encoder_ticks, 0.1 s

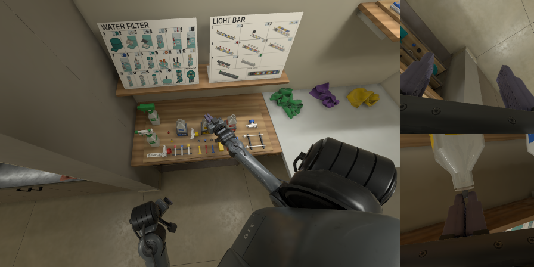R joints -19 2 16 96 4 -10 9, 474 -442 1043, 87 -34 -35, 37 93 1, 7. L joints -10 7 -31 120 3 -107 29, 310 91 1077, 0 0 -100, 0 100 0, 94. Torso joints 703. Base. Head -50 65. Camera 199 -47 1815, 28 -33 -90, -77 -64 0
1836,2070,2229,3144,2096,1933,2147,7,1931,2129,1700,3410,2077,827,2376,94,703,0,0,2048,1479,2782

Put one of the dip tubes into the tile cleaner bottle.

1838,2070,2228,3137,2097,1938,2144,0,1930,2129,1701,3411,2077,827,2376,94,703,0,0,2048,1480,2782
